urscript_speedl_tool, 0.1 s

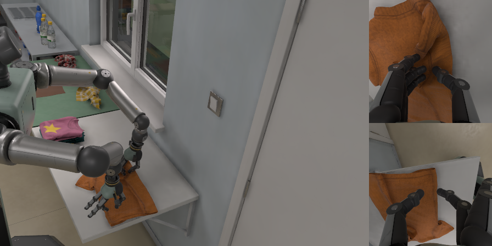R -170 1205 1097, 0 100 0, -89 0 -46, 26, tips 0 -23 145, 23 101 130, 0 21 147, -23 103 129. L -139 1265 1408, -21 98 -5, 95 22 20, 11, tips 0 13 144, 23 -31 154, 0 -16 146, -23 -16 147. Base. Camera 2049, 7 55 83, 99 -12 0

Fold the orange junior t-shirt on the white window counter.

speedl(in_tool([0.000, 0.000, 0.000, 0.00, 0.00, 0.00]), a=5) # right
rq_move(202) # right
set_thumb([0.000, 0.000, 0.000]) # right
set_index([0.000, 0.000, 0.000]) # right
set_middle([0.000, 0.000, 0.000]) # right
set_ring([0.000, 0.000, 0.000]) # right
speedl(in_tool([0.007, 0.004, 0.010, 0.00, 0.00, 0.00]), a=5) # left
rq_move(231) # left
set_thumb([0.000, 0.000, 0.000]) # left
set_index([0.000, 0.016, -0.003]) # left
set_middle([0.000, 0.000, 0.000]) # left
set_ring([0.000, 0.000, 0.000]) # left
set_base([0.000, 0.000, 0.00])
